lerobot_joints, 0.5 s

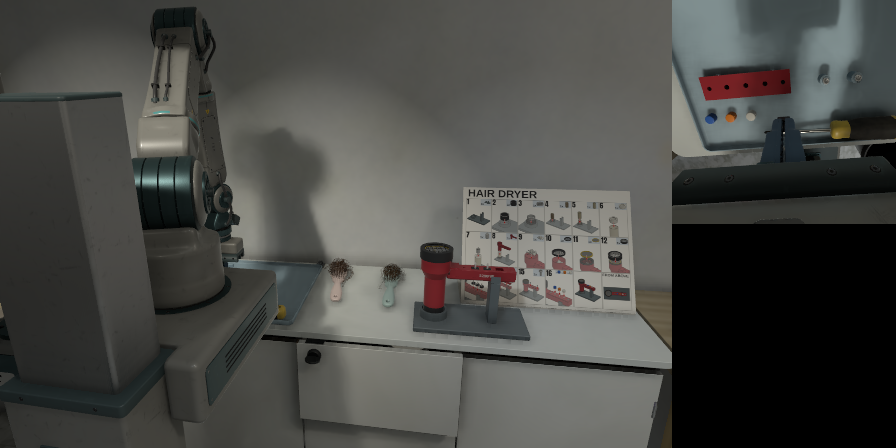R joints -20 44 -4 131 35 6 -19, 406 103 64, 1 1 -100, 2 -100 -1, 2. Torso joints 585. Base. Camera -569 -400 557, 93 20 -31, 21 -98 -2
{"j1.pos": -20.4, "j2.pos": 43.9, "j3.pos": -4.4, "j4.pos": 131.1, "j5.pos": 35.0, "j6.pos": 5.7, "j7.pos": -18.9, "grip.pos": 2, "t1.pos": 584.8, "forward.pos": 0.0, "left.pos": 0.0, "turn_left.pos": 0.0}

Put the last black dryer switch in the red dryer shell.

{"j1.pos": -10.6, "j2.pos": 33.7, "j3.pos": -13.1, "j4.pos": 134.4, "j5.pos": 31.4, "j6.pos": 14.5, "j7.pos": -32.1, "grip.pos": 0, "t1.pos": 584.6, "forward.pos": 0.0, "left.pos": 0.0, "turn_left.pos": 0.0}
